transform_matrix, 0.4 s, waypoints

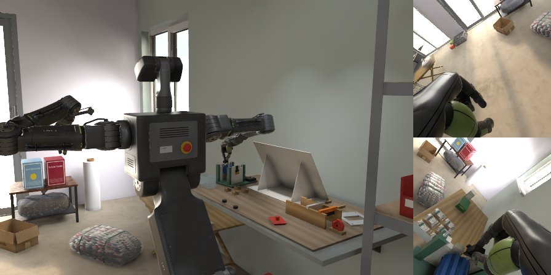R 472 -608 160, 26 -11 -96, 96 15 24, 0, tips 15 36 124, 16 57 125, 7 45 63, -10 43 56, -22 42 51. L 330 328 309, 0 1 -100, -94 -34 -1, 9, tips 15 -29 124, 15 -64 125, 7 -44 74, -10 -40 66, -22 -39 60. Base. Camera -1225 568 571, 84 -52 -14, -52 -85 0
right matrix: -0.117 0.959 0.260 0.472 0.982 0.150 -0.113 -0.608 -0.147 0.242 -0.959 0.160; gripper: 0.000; thumb: 0.015 0.036 0.124; index: 0.016 0.057 0.125; middle: 0.007 0.045 0.063; ring: -0.010 0.043 0.056; little: -0.022 0.042 0.051
left matrix: 0.335 -0.942 0.004 0.330 -0.942 -0.335 0.006 0.328 -0.004 -0.006 -1.000 0.309; gripper: 0.009; thumb: 0.015 -0.029 0.124; index: 0.015 -0.064 0.125; middle: 0.007 -0.044 0.074; ring: -0.010 -0.040 0.066; little: -0.022 -0.039 0.060
base: 0.000 0.000 0.000

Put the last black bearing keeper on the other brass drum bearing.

right matrix: -0.126 0.958 0.256 0.472 0.984 0.154 -0.092 -0.606 -0.128 0.240 -0.962 0.156; thumb: 0.016 0.045 0.121; index: 0.017 0.048 0.122; little: -0.021 0.042 0.050
left matrix: 0.335 -0.942 0.005 0.329 -0.942 -0.335 0.007 0.328 -0.005 -0.007 -1.000 0.309; thumb: 0.015 -0.030 0.124; little: -0.022 -0.040 0.059
